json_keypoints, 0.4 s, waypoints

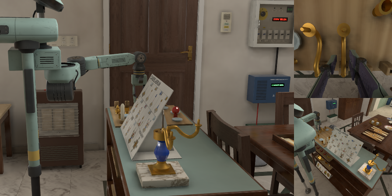R 686 394 58, 0 -1 -100, -99 12 0, 30. Base. Camera 139 -1622 515, 28 94 -21, 96 -28 2
{"arm": {"points": [685.8, 394.2, 178.4, 710.9, 390.6, 58.5, 661.3, 396.6, 58.3]}, "base": [0.0, 0.0, 0.000]}

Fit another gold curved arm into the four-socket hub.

{"arm": {"points": [686.1, 392.9, 167.8, 710.2, 390.1, 47.7, 661.3, 396.0, 47.8]}, "base": [-0.3, -0.1, 0.000]}
